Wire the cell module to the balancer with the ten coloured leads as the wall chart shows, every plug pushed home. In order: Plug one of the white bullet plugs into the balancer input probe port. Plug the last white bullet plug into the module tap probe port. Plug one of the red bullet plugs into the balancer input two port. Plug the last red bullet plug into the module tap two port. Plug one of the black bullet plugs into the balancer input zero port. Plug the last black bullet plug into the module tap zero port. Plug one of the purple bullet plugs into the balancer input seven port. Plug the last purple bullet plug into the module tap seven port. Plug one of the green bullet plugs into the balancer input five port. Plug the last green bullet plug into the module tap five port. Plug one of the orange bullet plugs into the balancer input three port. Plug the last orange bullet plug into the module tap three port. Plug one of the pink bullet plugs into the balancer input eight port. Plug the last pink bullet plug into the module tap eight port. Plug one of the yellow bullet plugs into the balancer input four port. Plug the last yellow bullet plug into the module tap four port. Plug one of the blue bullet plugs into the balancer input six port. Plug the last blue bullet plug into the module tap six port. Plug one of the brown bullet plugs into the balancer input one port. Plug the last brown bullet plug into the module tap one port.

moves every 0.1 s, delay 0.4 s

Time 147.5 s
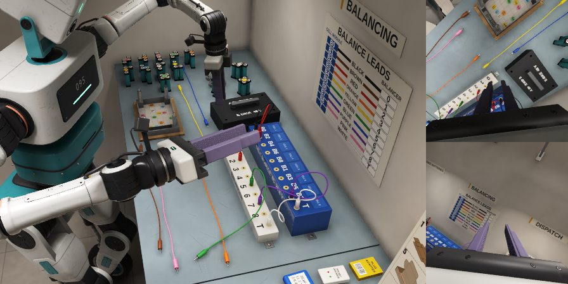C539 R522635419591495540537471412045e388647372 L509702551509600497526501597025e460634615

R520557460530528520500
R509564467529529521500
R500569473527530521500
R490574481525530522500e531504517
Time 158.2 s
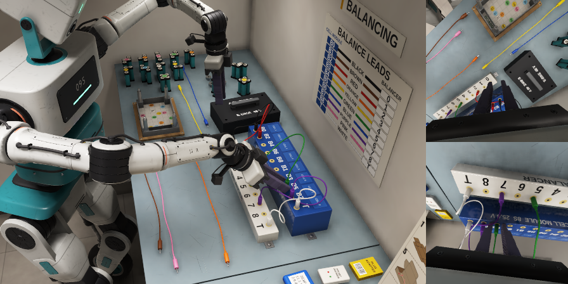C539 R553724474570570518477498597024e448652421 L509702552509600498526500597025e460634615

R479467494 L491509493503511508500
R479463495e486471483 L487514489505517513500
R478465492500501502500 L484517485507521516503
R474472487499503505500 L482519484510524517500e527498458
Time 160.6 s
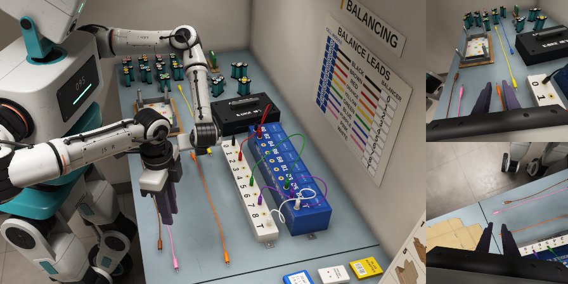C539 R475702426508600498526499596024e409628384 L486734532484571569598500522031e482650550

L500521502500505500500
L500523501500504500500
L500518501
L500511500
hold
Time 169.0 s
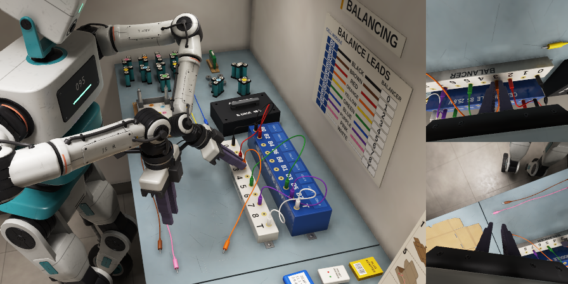C539 R476702426508600498526500596024e409628384 L526735509570570515478502598010e483645561

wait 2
R500500500500499500500 L500499500
R503502501500495501500 L496495499
R507505502500490503503 L491490498e498491497
R512509505500483507500 L485480497e497485498
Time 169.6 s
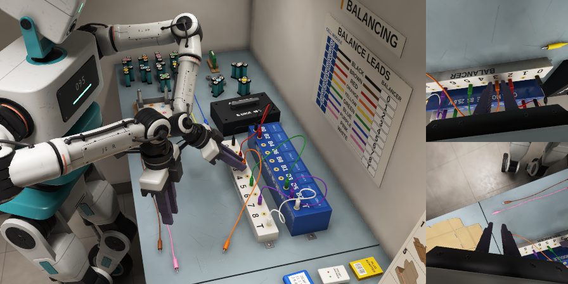C539 R476702426508600498526500596024e409628384 L526735509570570515478501598024e483645561

R516512507500476509505 L481471497e496481501
R519514508500471510500 L483466503499501502500e494477513
R520514508499469510507 L487465513499503504500e492475530
R521514508497468510500 L492465528499506509500e486474553
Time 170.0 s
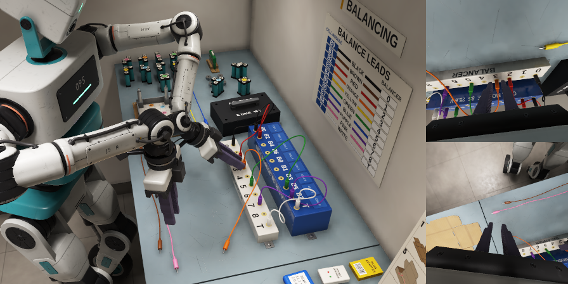C539 R477703427506600499519500598024e411628385 L524732508570570515478502598024e483643561

R521515508495468510509 L496467541498508513500e478479573
R521515509494468509500 L499468550498509515500e469488581
R521514509493468508508 L499469553499510515500e462497578
R521514507492468507500 L499475554500511516500e461508567
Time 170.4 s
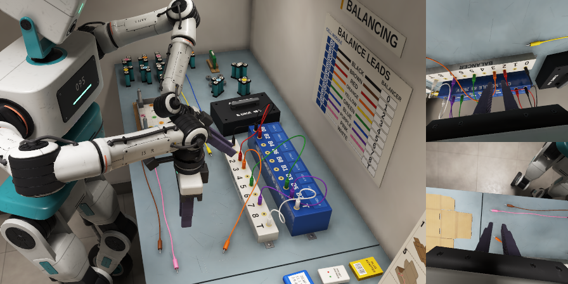C539 R485709430491600498477500597024e426632395 L516718510568572512480502598024e480633567

R521515507491468506500 L499482555500512517500e465515552
R521515508490468505500 L500493558501512518500
R521515508490468504504 L500502560503512518500
R520516507490469503500 L500507558504512517500
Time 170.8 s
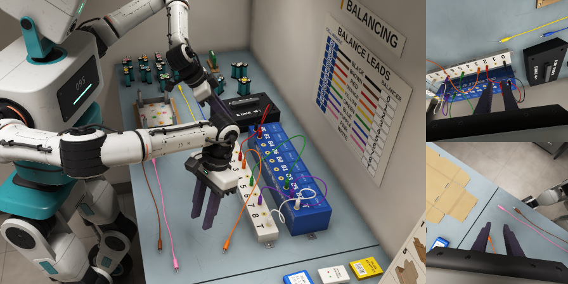C539 R494715433480596483434499575036e441638412 L516703531552585502494501600024e467627601

R519517507491471501500e505505520 L499508553504511515500
R515519505493478500500 L499507541504509512500
R510520504495486500500 L500504527503506508500
R505519502497493500500 L501502512
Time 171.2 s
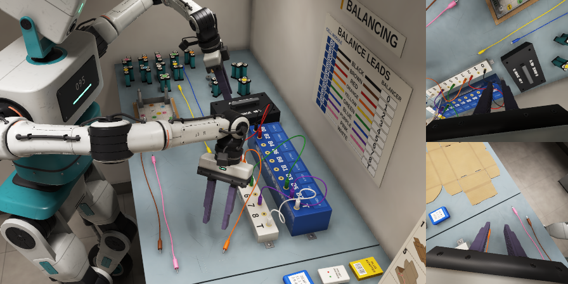C539 R504722437485591460406499534040e449644428 L516699557528596495512501599024e454636621

R501514500
R500507500500499499500
L500500500
hold
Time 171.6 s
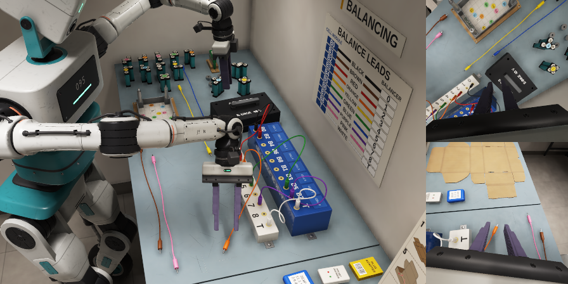C539 R510730439499585448400499501040e451648436 L515702575509600496526501597024e452640625

hold
hold
R499504498493498500500
R499509497486496500500
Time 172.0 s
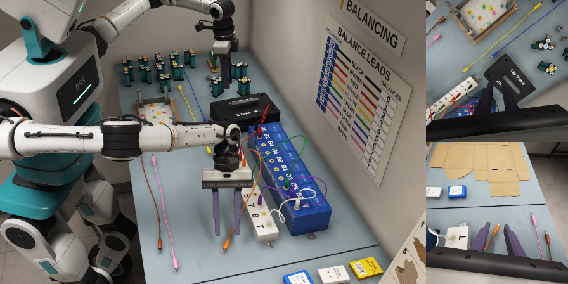C539 R511734439501585447400500498040e452650436 L516702576509600498526500597024e452640625

R500518499486495499500e503525518
R500523499488496499500e501533513 Le500496499
R500521499493498499500e499526509
R500513499
R500506500
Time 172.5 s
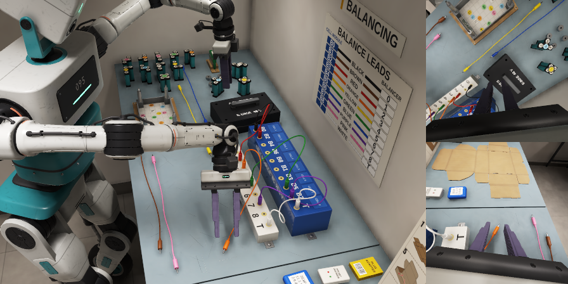C539 R510736438503579438400500495040e452653440 L516702576509600498526500597024e452640625

hold
hold
R500500500500500500460
hold
